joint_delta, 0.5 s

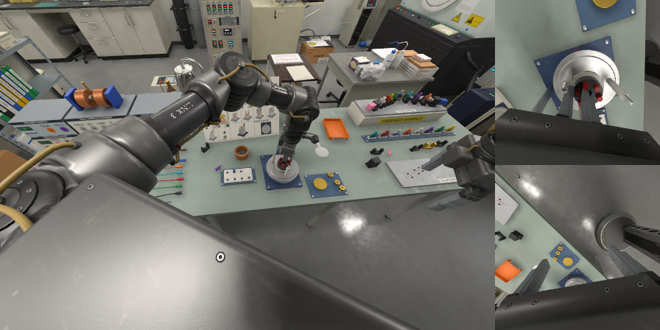R joints 130 39 -128 115 -68 22 -110, 480 -310 1181, 0 0 -100, -100 0 0, 110. L joints 90 -2 -119 62 -64 13 -112, 593 58 956, 0 0 -100, -100 -1 0, 15. Torso joints 863. Base. Camera 115 29 1547, 51 23 -82, 41 -91 0

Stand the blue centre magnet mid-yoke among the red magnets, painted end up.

R500500500501500500501500 L525509513526483507510500 B500500500
